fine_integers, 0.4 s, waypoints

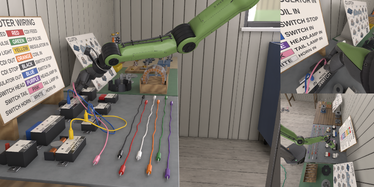R 521 -672 73, 54 -15 -83, -30 -95 -2, 0, tips 14 36 124, 17 58 127, 7 45 63, -10 43 56. Base. Camera 981 259 358, -63 -73 -28, -76 65 0
52122,-67167,7323,29082,-4506,8907,38,1367,3622,12406,1716,5847,12653,655,4473,6306,-982,4286,5559,0,0,0

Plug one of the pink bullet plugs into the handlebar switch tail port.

52103,-67231,7210,29087,-4510,8890,833,1418,3017,12416,1581,6348,12560,651,4474,6331,-983,4188,5805,0,0,-3
